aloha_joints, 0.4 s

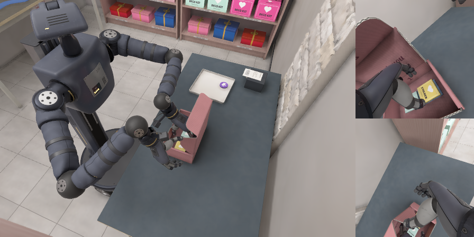R joints 67 44 -44 107 61 -97 146, 602 -183 251, 47 69 -56, 23 -71 -67, 81, tips 15 -1 124, 21 95 125, 4 95 125, -13 94 122, -28 95 107. L joints 80 15 -86 97 43 -86 81, 564 -27 104, 2 0 -100, -100 1 -2, 72, tips 15 -3 124, 24 -90 125, 7 -90 125, -10 -41 66, -21 -39 60. Torso joints 641. Base. Camera 733 -561 987, -21 57 -80, 93 36 1
[1.402, 0.266, -1.507, 1.695, 0.752, -1.502, 1.418, 0.75, 0.015, -0.003, 0.124, 0.024, -0.090, 0.125, 0.007, -0.090, 0.125, -0.010, -0.041, 0.066, -0.021, -0.039, 0.060, 1.172, 0.759, -0.766, 1.871, 1.062, -1.694, 2.545, 0.84, 0.015, -0.001, 0.124, 0.021, 0.095, 0.125, 0.004, 0.095, 0.125, -0.013, 0.094, 0.122, -0.028, 0.095, 0.107, 0.641, 0.000, 0.000, 0.000]

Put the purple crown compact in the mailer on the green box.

[1.395, 0.381, -1.493, 1.877, 0.754, -1.557, 1.456, 0.72, 0.015, -0.005, 0.124, 0.024, -0.089, 0.125, 0.007, -0.089, 0.125, -0.010, -0.041, 0.065, -0.022, -0.039, 0.059, 1.173, 0.758, -0.767, 1.874, 1.062, -1.697, 2.548, 0.84, 0.015, -0.001, 0.124, 0.021, 0.094, 0.125, 0.004, 0.095, 0.125, -0.013, 0.094, 0.122, -0.028, 0.095, 0.107, 0.641, 0.000, 0.000, 0.000]
